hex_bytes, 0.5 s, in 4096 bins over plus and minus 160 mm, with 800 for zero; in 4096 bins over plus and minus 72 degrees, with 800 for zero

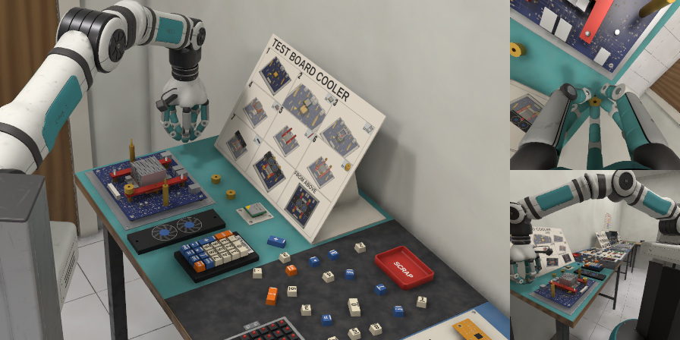R -123 1034 1689, -1 100 -2, -15 2 99, 15, tips 0 -15 146, 15 -5 145, 9 13 147, -9 12 147, -15 -5 147. Base. Camera 1085, 2 56 83, 100 -4 0

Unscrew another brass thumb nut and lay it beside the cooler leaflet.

7D78539817F37F591CFFC8007CE82384A7F483082582C82B7D983782B7C27F6824800800800
